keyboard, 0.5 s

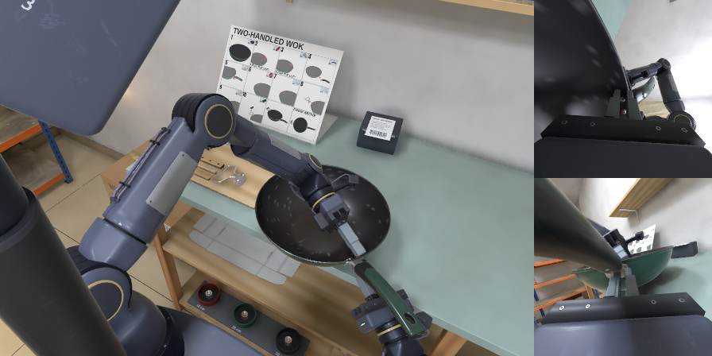R 203 681 467, -35 -28 90, 90 15 40, 7. L 200 661 496, 49 31 -81, -11 -90 -41, 10. Base. Camera 746, 0 67 74, 100 0 0

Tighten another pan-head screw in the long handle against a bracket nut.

R> x3 L> a3 r3 s3 i20 e19 l47 x4
